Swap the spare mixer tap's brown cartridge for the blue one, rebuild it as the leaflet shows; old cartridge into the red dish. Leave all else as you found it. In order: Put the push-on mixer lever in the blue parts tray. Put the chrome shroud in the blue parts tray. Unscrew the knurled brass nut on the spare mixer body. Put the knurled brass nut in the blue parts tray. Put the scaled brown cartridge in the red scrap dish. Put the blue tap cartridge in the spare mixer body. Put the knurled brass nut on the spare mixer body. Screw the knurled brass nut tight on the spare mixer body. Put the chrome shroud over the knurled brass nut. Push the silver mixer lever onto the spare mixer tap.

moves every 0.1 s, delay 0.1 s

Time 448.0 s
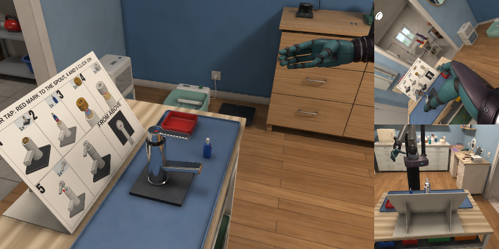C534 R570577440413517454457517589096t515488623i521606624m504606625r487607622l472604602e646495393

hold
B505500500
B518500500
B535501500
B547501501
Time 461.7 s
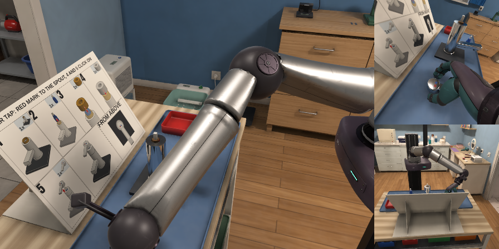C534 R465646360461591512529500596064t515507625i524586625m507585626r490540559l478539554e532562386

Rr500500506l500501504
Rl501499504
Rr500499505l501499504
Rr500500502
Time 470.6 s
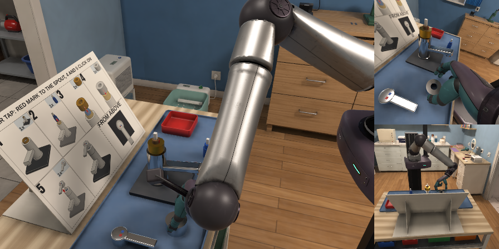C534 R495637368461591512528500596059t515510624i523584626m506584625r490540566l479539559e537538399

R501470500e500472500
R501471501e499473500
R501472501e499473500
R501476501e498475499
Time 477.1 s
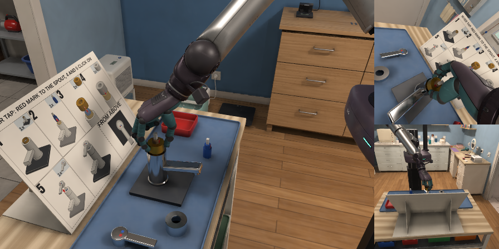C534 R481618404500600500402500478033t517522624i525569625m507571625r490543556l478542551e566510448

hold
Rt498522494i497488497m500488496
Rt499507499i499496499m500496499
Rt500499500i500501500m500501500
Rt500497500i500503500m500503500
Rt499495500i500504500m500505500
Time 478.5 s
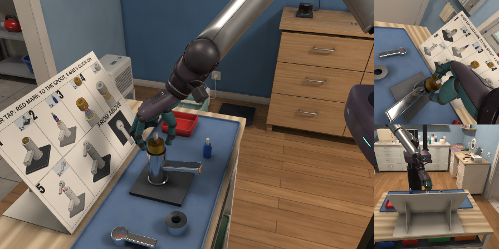C534 R481618406500600500402500481046t515517624i524577626m507577625r490541564l478540558e566510448

R501499499500536500500r500500502l501500501
R500499499501550501500r500499501
R500498499501562501500r500499501e472504470
R500498500501570501500l500499501
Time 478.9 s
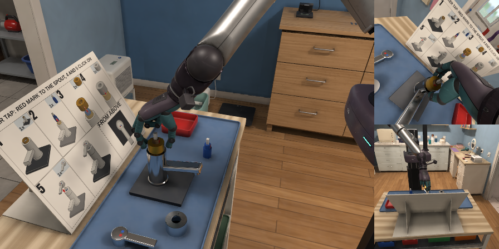C534 R481619405501600500404501527045t515517624i524577626m507577625r490540566l479540559e561509443

R500498500501574501500
R501499500501575501500
R502499499501575500500
R503499499501576500500e463532463
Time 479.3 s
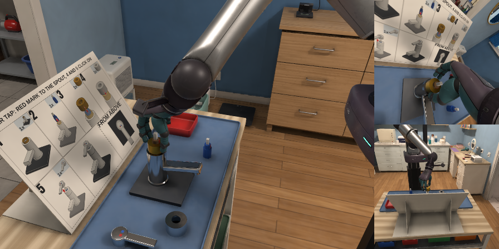C534 R480618406499600500451500587047t514515624i524577626m507577625r490540566l479539560e550514430

R503500499500576499500
R503500499500576499500t501502500
R503500499500575499500t501502500
R503500499500575499500
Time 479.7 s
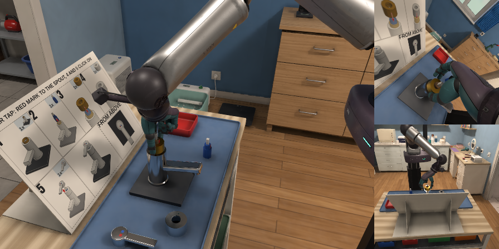C534 R480618405499600500530500595046t515516624i524577626m507577625r490540566l479539560e540525421

R503500500500575499500t500501500
R502500500499575499500
R502500500499575500500
R501499500499575500500
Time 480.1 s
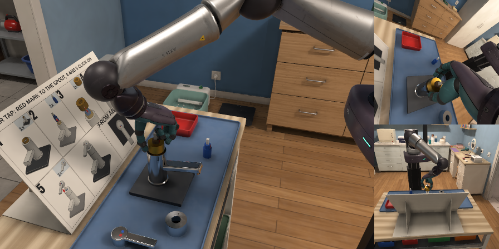C534 R481618405499600501590500544045t515517624i524577626m507577625r490540566l479539560e535537419

R501499501499575500500e501527525
R501499501499575500500
R501499502499576500500
R502500501499576500500e528509564
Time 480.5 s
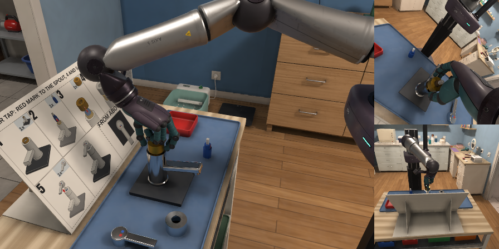C534 R481619405500600502594501466045t515517624i524577626m507577625r490540566l479539560e536543428

R502499501499576500500e538515576
R501498500498576501500e546517580
R500496500498576501500e554513576
R499495500499576502500e557501566
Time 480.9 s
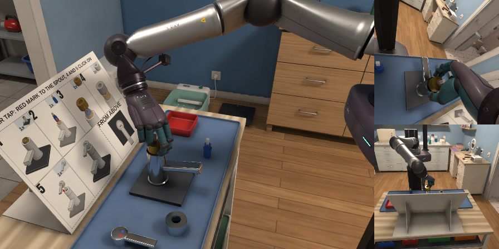C534 R481619406501600502540501408045t515517624i524577626m507577625r490540566l479539560e549547451

R500495499499576502500e557483553
R500496499499576503500m499499500e551463536
R501497499498571503500e541446517
R502498499498561503500
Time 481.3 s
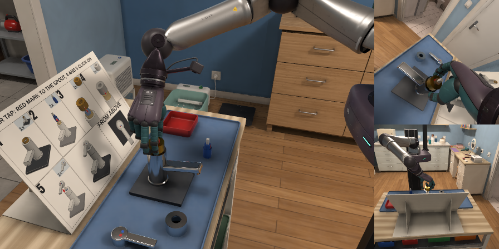C534 R481619406502600502461503408045t515517624i524577626m506577625r490540566l479539560e564539464

R502498499498546502500
R502498500499528502500
hold
hold
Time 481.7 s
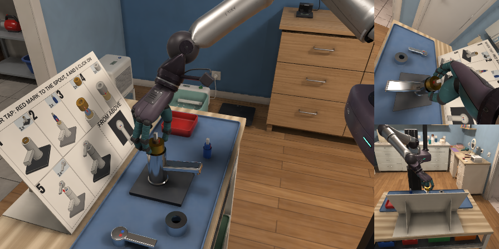C534 R481618405501600500428501430045t515517624i524577626m506577625r490540566l479539560e568525461

hold
hold
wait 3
R501500498
hold
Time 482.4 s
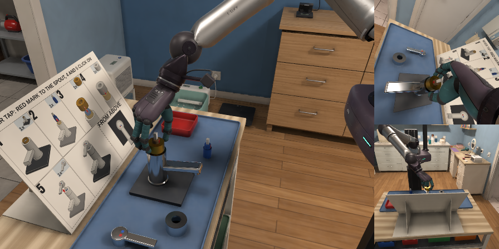C534 R481618405500600500427500431045t515517624i524577626m506577625r490540566l479539560e568524461

hold
hold
hold
R501499498t500505500i500494500m500495500
R501499497
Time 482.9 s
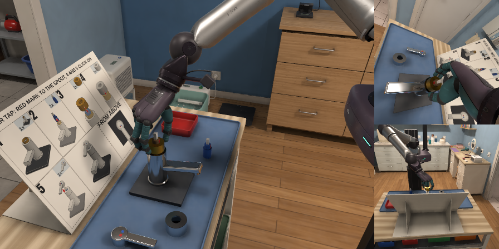C534 R481618405500600500427500431043t515518624i524576626m506576625r490540566l479539560e568524461

Ri500494500m500495500
Rt500499500i500494500m500495500
Ri500499500m501495500
R502499499500498500500t500502500i500498500m501500500
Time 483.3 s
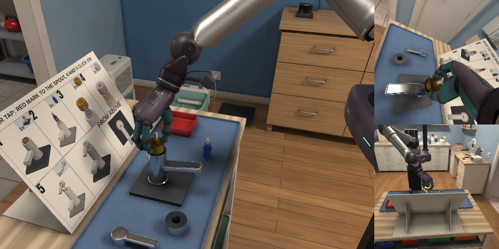C534 R481618404500600500427500431037t515519625i524571626m506570626r490540566l479539560e568524460

R502499499500486500500t501511498i499495498m500498498r500500499l500501499
R502500500500471500500t502519496i499491498m500494497r500500497l501500497
R501500500500453500500t502517497i499492498
R501499500500439500500t502516497i499491498m500493498r500500497l501501497
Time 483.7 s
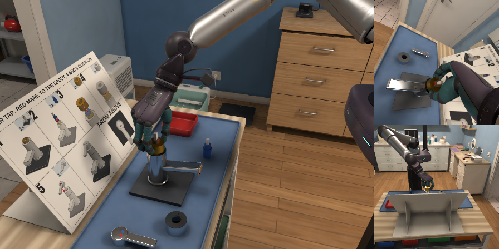C534 R481618404500600501446501416035t515521624i524571625m506570625r490540564l479539557e567533464

R501499500499431500500t501516497r500500497l501500497
R501499500499427499500t501518496i499490498m499492498r500500497
R501499500499425499500t501520495i498488497m499491497r500500497l500500498
R501499499500424499500t501521494m500490497r500500497l500500498
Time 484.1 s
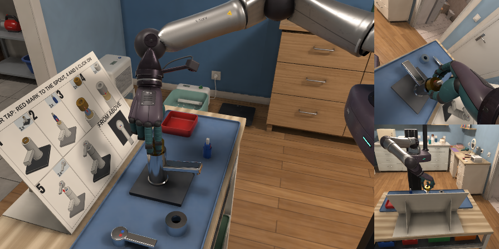C534 R481618404499600501518501402034t516522624i524571626m506570625r490540560l479539554e554549458

R501499499500424499500l500500498
R501499499500424499500t500521495r500501498l500501498
R501499499501425499500
R501499499501425500500e470494440
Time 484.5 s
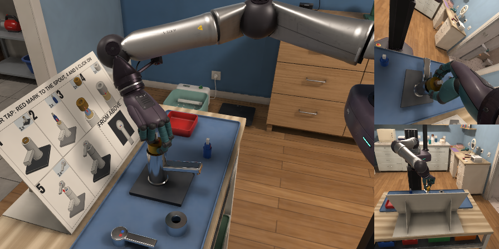C534 R481618404499600499584500446034t516522624i524571625m506570625r490540558l479540552e540553439

R501499499501425500500r499501499l500501499e479477445
R500499499501424500500e487465452
R500498499502424500500e494453458
R500498500502424500500t499521494i499488497r500501499l500501499
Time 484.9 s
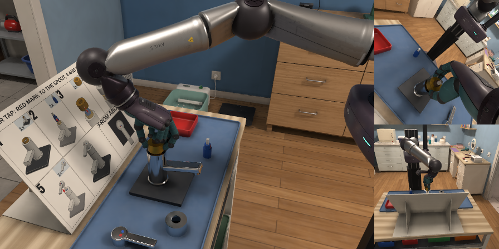C534 R481618404499600499597501523034t516522624i524571625m506570625r490541557l478541551e535544424

R500499500501424500500
R500499500501424500500
R500499500501424500500
R500498500501424500500
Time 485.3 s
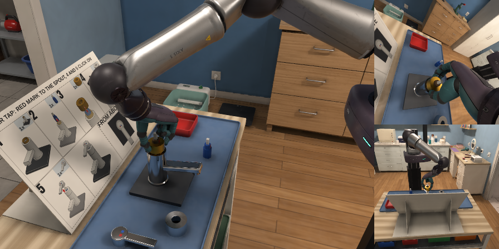C534 R481618404500600499551500586034t515522624i524571625m506570625r490542556l478542551e538531422

R501498499501424501500
R501498499500424501500
R501499499500424501500
R501499499500424500500
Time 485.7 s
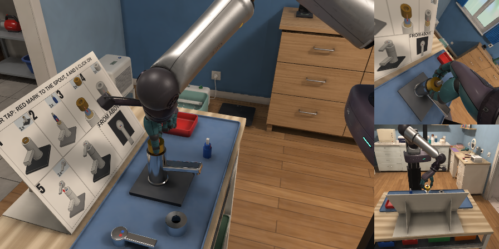C534 R481618405500600500472500596034t513522624i524570625m506570625r490542556l478542551e546519430

R502499499500424500500
R502498499500425500500t504521495r500501499
R502499499500426500500e540489544
R503499499500428501500
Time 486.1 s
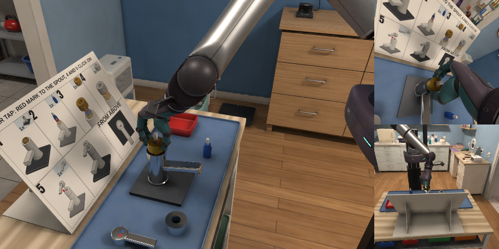C534 R481618404501600500411501546034t514521624i524570625m506570625r490543556l478542550e558512442

R503499499499436501500
R503499499499447501500e521501524
R502498499499464501500
R501499499499480501500
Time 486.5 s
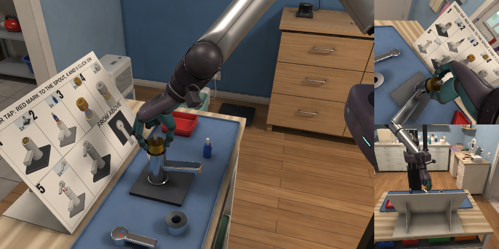C534 R481618404501600501401501486034t514522624i524571625m506570625r490543555l478542550e566512450

hold
R501499499
hold
hold
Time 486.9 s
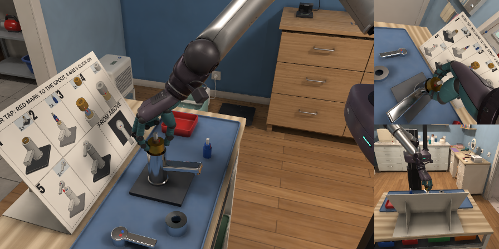C534 R481618404500600500402500479034t514522624i524570625m506570625r490543555l478542550e566513451

Rt503518496i499490498m499491497
Rt501508499i499496499m500496499
Rt500499500i500501500m500501500
Rt500497500i500503500m501503500
Rt500496500i500505500m500505500
hold
Rm500503500r500500501
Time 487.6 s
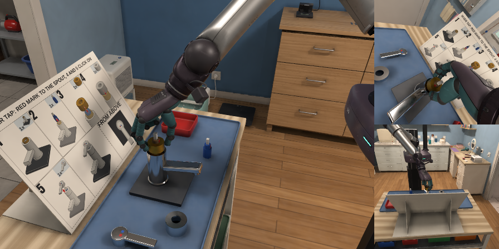C534 R481618404500600500402500479042t514518624i524574625m506574625r490543555l478542550e566513451

Rr500499502l500499501
Rt501500500i500501500r500498506l501498505
Rm500501500r500499504l501497505
Rr500499506l501498506
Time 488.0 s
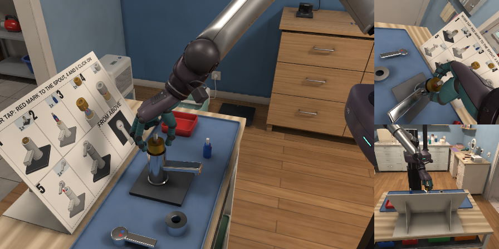C534 R481618404500600500402500479045t514517624i524576625m506576625r490541559l478540553e566513451

R502499500500510500500r500499504e498501498
R501499500500522500500r500499505l500500503
R501499499500539500500r500500502l500500502e487500486
R500499499500553501500r500500502
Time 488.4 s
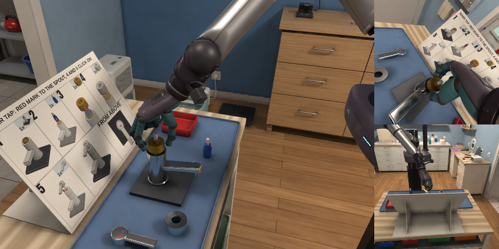C534 R481618404501600500400501491045t515517624i524577625m506577625r490540565l479539558e565512450

R500499499500564501500l500500501
R500498500501571501500e462507460
R500498500501574501500
R501499500501575500500
